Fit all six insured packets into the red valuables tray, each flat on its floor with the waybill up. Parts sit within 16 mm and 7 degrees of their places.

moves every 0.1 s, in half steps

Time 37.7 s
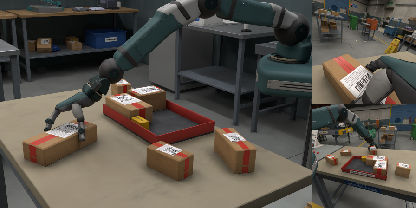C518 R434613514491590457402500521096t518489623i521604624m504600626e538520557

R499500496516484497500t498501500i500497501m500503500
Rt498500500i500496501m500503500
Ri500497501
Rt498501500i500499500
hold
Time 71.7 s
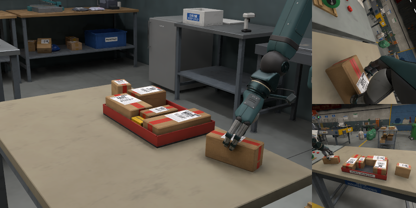C518 R557608496468593518451500413055t516511625i521582625m504581625e625484541

R506502500510476519500t499502500i500497500
R504502501505490508500t499503500i500496500
Rt499507499i500494500m500499500
Rt499509499i500493500m500498500
hold
Rt500504500i500496500m500499500
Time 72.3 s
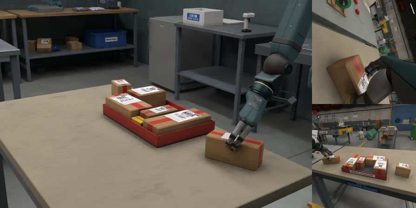C518 R557608496461590518457500410054t515512624i521582626m504581625e625484541

R501498498t500499500i500500499m500501500
R498498499497504497500t500497500i500502500m500503500
R498498499495512492500t500495500i500505500m500505500
R497496501491516488500i500505500m500506500
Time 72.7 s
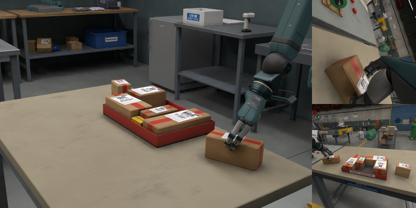C518 R557608496466592518453499412061t515508625i521585625m504584625e625484541

R497496501490518486500i500504500
R497496501493516489500
R499498502496508494500
hold
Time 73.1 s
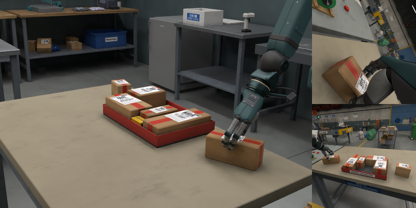C518 R557607496473595516445499417066t515506625i521588625m504587625e625484542

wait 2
R500498500t500505500i500495500m500495500
hold
Ri500495500m500495500
R502502501t500504500i500495500m500495500
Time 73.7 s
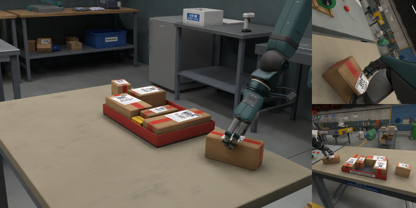C518 R557607496473595516445499416057t515510625i521583625m504583625e625484542

Rt500504500i500495500m500495500
Rt500499500i500495500m500499500
R502500501t500507500m500498500
Rt501517498i500491499m500495499
R500498500t502526496i500486498m500492498
R500492500t502524496
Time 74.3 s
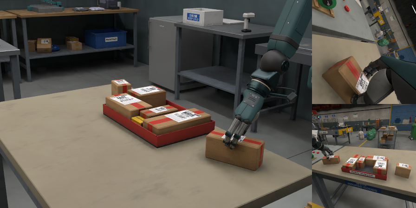C518 R557607496473595516445499416053t515513625i521580625m504581625e625484542

R500476500t502525495i499483497m500490498
R499456502
R497432508
R492416516500504500500
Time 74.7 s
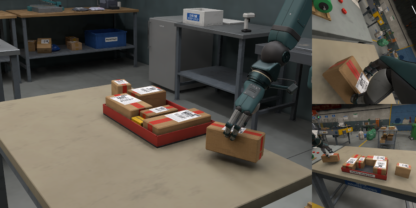C518 R557599496473595516445499417051t516513624i521580625m504580625e629479545

R476418538500510500500
R462432558500514500500
R454452568500516500500
R456468569500516500500
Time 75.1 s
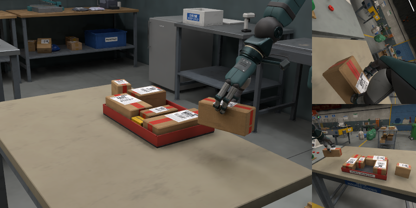C518 R550585506475595518438498422051t516513624i521580625m504580625e634473553

R464480557500514500500
R473486544500510500500
R485492524
hold
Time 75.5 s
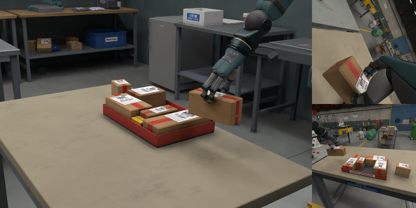C518 R544582515476595520432499427051t516513624i521580625m504580625e633472556

Rt500524495
hold
B501500499
B509500493
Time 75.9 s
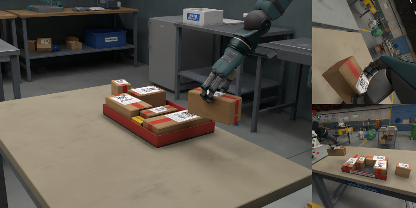C518 R544582516476595520432499427051t515513624i521579625m504580625e633472557

B523500481
R497498508 B538499467
B549498457
B555498453
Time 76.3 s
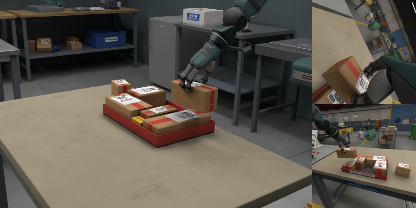C518 R529582545478595523425499434051t515513624i521579625m504580625e624472573

R503498499500500500500 B554498455
B547498459
B536499469
B521499483
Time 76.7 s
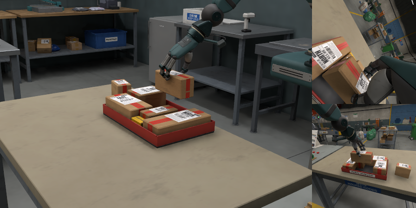C518 R517582577481595525418499443051t515513624i521579625m504580625e613472596

R502498494
hold
hold
hold
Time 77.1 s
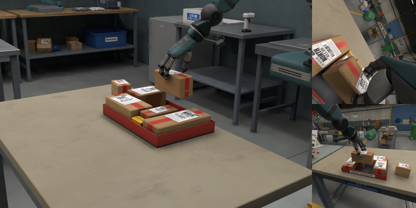C518 R517582577481595525418499443051t515513624i521579625m504580625e613472598

hold
hold
hold
hold
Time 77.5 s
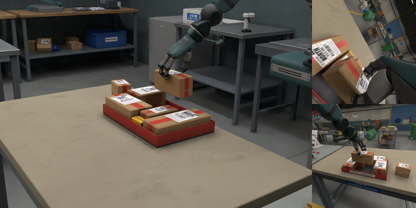C518 R517582577481595525418499443051t515513624i521579625m504580625e612472598

R504514506499502502500
R507528509
R506532507499502502500
R501530503
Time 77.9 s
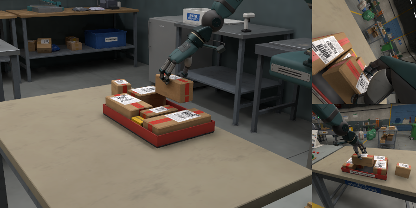C518 R518587578480595524417497444051t515513624i521579625m504580625e611473598

R500536500
R500542500
R502548501
R502548501
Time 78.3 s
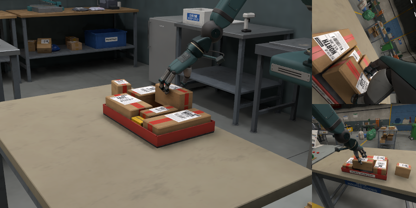C518 R518597578480595524417497444051t515513624i521579625m504580625e605477597

R502546501
R502540501
R502532501
R502522501
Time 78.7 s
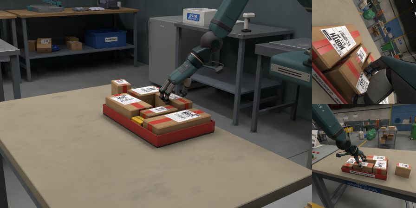C518 R518605578480595524417497444051t515513624i521579625m504580625e600482596

R502510501
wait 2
Rt500512499i500492499m500495499
Rt499500500i500499500m500499500
Rt500498500i500502500m500502500
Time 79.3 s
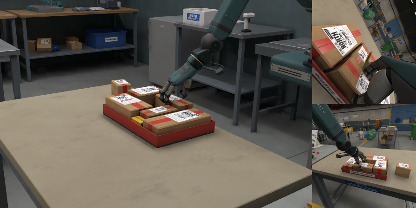C518 R518606578480595524417497444054t515511624i521580625m504580625e599483595

R500494500t500496500i500504500m500504500
R500480500t500491500i500510500m500511500
R499462504t500491500i500511500m500511500
R485452518502502501500t500494500i500506500m500506500
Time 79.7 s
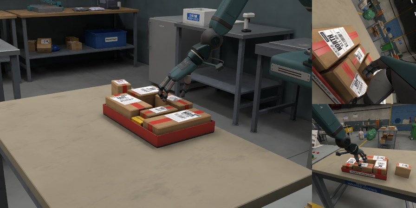C518 R518600579480595525417497444073t515503624i521590625m504591625e602481596

R463450538502506501500t500499500
R438466560503510499500m500498500
R419484575504512499500
R413496586506512502500
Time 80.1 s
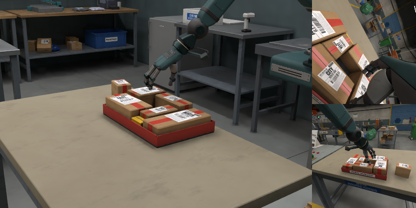C518 R504594592482594528413499450072t515503624i521590625m504590625e600481601

R412500589506510502500
R411500591506510502500
R409502592506510502500
R411502591506508502500
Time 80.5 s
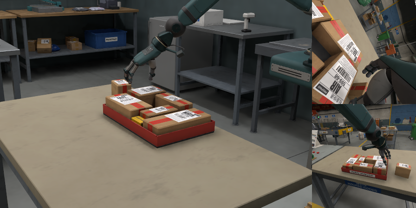C518 R485595610484593533410500456072t515503624i521590625m504590625e591491608

R418502585506508502500t500501500
R428500574504506501500
R439500561504504501500
R454500545504504501500
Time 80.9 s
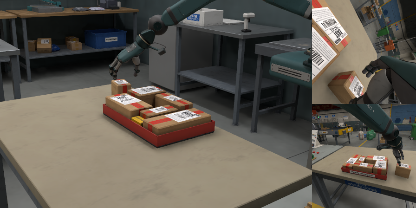C518 R470595625486592536408502460071t515504624i521590625m504590625e583504614

R469500531
R484500520
hold
hold
hold
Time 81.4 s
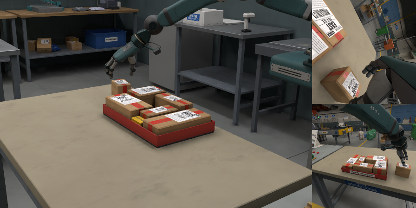C518 R467595628486592537408501461071t515504624i521590625m504590625e581509616

R498518499
R498538499
R498544499
R500536500
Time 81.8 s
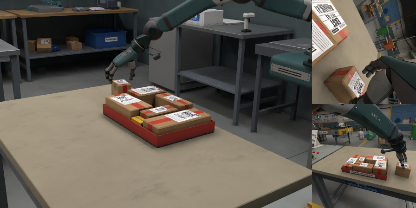C518 R467601628486592537408501461071t515504624i521590625m504590625e579513616

R502520501
hold
R500500500
hold
Rt500506500i500495500m500495500
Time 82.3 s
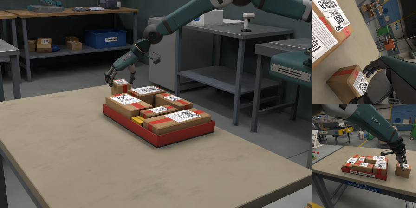C518 R467604628485592537408501461071t515504624i521590625m504590625e579515616

R501500498
R501502498i500495500m500495500
Rt500505500i500495500m500495500
Rt500505500i500495500m500495500
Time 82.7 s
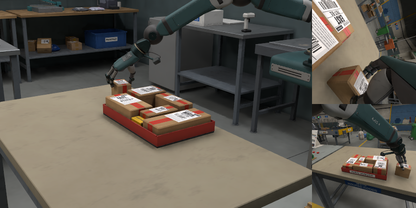C518 R467604628485592537408501461058t515510624i521584625m504583625e579515616

Ri500495500m500495500
Rt500499500i500495500m500498500
Rt500504500i500497500
Rt501514499i500492499m500496499
Rt502524496i500488498m500493498
Rt502525496i500486498m500492498
R500498500t502525496i500484498m500491499
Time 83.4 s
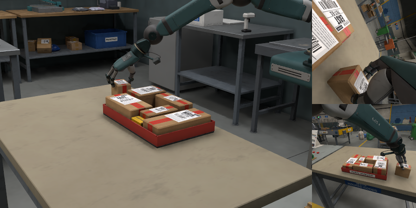C518 R467604628485592537408501461052t515514624i521580625m504581625e579515616

R500492500m500490499
R500478500
R502458501m500491498
R502436501
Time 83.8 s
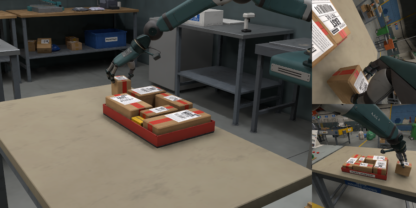C518 R467598628485592537408501461051t516513624i521580625m504580626e580512616

R504418499
R518412492
R537416481500498500500
R560438469500496500500
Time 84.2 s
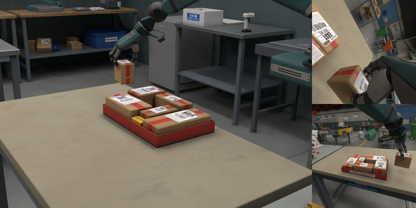C518 R472581625484592537408501460051t516513624i521580625m504580626e586500614

R581466459500494500500
R583488460501494498500
R573496463499494497500t500525496
R555500471
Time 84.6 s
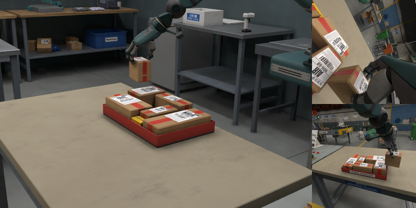C518 R488578617483592536410501456051t515513624i521580625m504580626e597484611

R539500480
R521500490501498498500
hold
R501500498
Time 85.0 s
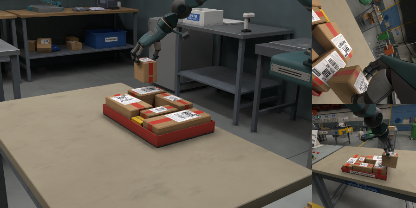C518 R492578615483592536411501455051t515513624i521580625m504580626e600481610

hold
B499500501
B490500507
B476500518
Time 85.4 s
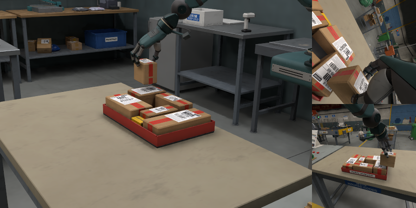C518 R492579609483592535412501453051t515513624i521579625m504580626e600481608

B463499522
B460500520
B467500515
B483501506
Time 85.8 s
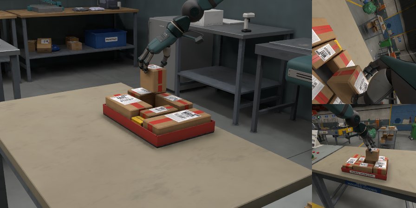C518 R500578583480592535415501447051t515513624i521579625m504580626e607481590

hold
hold
Rt502525496m501491498
hold
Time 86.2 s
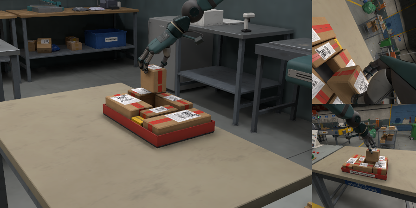C518 R500578585480592535415502448051t515513625i521579625m504580626e608481589

hold
hold
hold
hold
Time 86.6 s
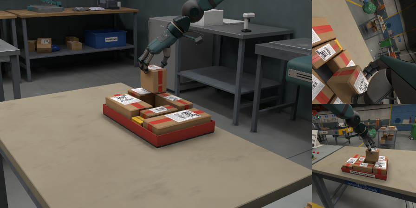C518 R500578584480592535415501447051t515513625i521579625m505580626e608481589

R502500482499498502500 B500500500
R505504463499496502500
R507504458499494502500
R507504464499494502500
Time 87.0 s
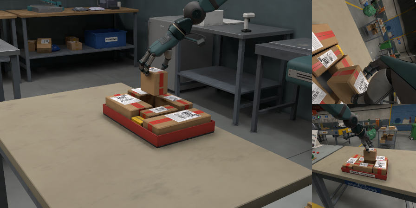C518 R501579577478592533417500444051t515513625i521579625m505580626e608481587

R504502478
hold
Rt503525495
hold
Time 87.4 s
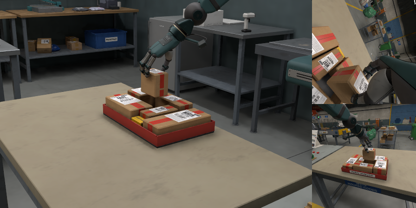C518 R501579576477592533417500444051t516513625i521580625m505580626e608481586

R501500498
R500512500
R499524502498502499500
R501538503
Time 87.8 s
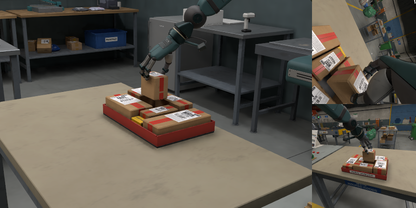C518 R501583576478592532417500444051t516514624i521580625m505580626e607482586

R502548501
R500554500
R500554500
R500550500
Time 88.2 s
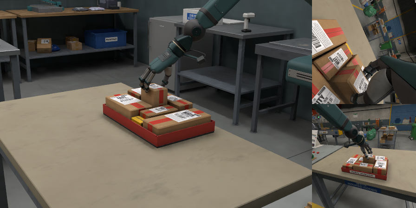C518 R501594576478592532417500444051t516514624i521580625m505580626e602487585

R502544501
R502534501
R500524500
R500514500
